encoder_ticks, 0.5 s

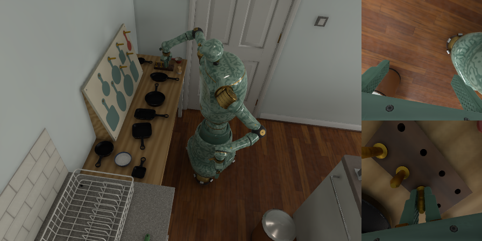R joints 76 100 -93 94 113 -74 -116, 311 -618 822, 0 -1 -100, -77 -63 0, 11. L joints -42 25 34 124 72 -99 5, 159 457 696, 2 -1 -100, -24 -97 0, 110. Torso joints 271. Base. Camera 665 1319 2218, -18 -65 -73, -98 22 4
2912,3189,993,3112,3338,1203,727,11,1571,2328,2430,3457,2863,927,2109,110,271,0,0,2048

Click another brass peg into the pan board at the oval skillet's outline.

2980,3212,1050,3276,3269,1146,914,0,1571,2328,2429,3456,2862,927,2109,110,271,0,0,2048
